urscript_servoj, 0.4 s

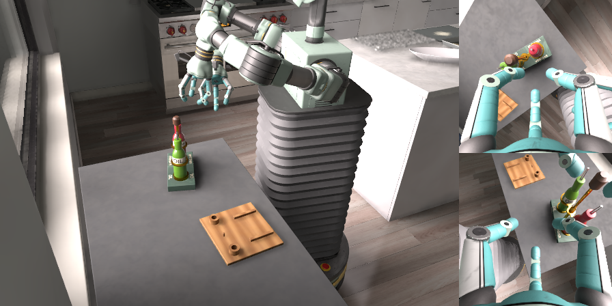R joints 116 33 -114 128 -101 27 -47, 406 42 230, 13 73 -67, 80 -48 -37, 64, tips 0 -41 146, 35 20 147, -34 20 146. L joints 117 30 -95 107 -112 102 -48, 499 99 291, 28 -5 -96, -6 -100 4, 42, tips 0 29 146, 25 -14 147, -25 -15 147. Torso joints 383. Base. Camera 623 1353 880, -17 -82 -55, -98 20 0
servoj([2.0279, 0.5769, -1.9834, 2.2386, -1.7582, 0.4765, -0.8127]) # right
rq_move(140) # right
set_thumb([0.000, -0.041, 0.146]) # right
set_index([0.035, 0.020, 0.147]) # right
set_middle([-0.034, 0.020, 0.146]) # right
servoj([2.0500, 0.5296, -1.6553, 1.8757, -1.9576, 1.7840, -0.8379]) # left
rq_move(180) # left
set_thumb([0.000, 0.029, 0.146]) # left
set_index([0.025, -0.014, 0.147]) # left
set_middle([-0.025, -0.015, 0.147]) # left
set_torso([0.383])
set_base([0.000, 0.000, 0.0000])

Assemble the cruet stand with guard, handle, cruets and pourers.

halt
